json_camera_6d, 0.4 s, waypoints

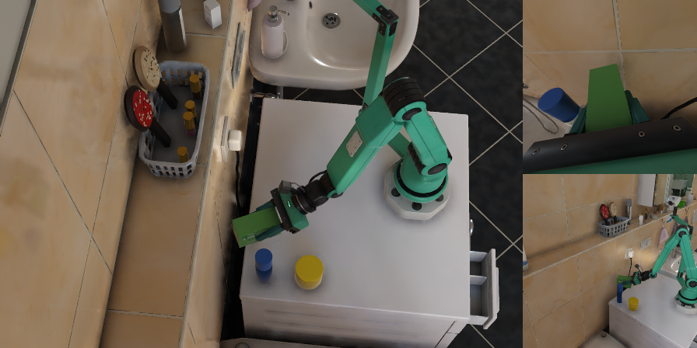R -11 130 1993, -83 48 30, -34 -84 42, 49. Camera 1969, -1 -44 -90
{"arm": {"position": [-0.011, 0.130, 1.993], "rotation": [-0.452, -0.245, -0.858, -0.336, -0.844, 0.418], "gripper": 0.049}}

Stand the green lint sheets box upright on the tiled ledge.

{"arm": {"position": [-0.017, 0.107, 1.832], "rotation": [-0.432, -0.207, -0.878, -0.425, -0.811, 0.401], "gripper": 0.047}}
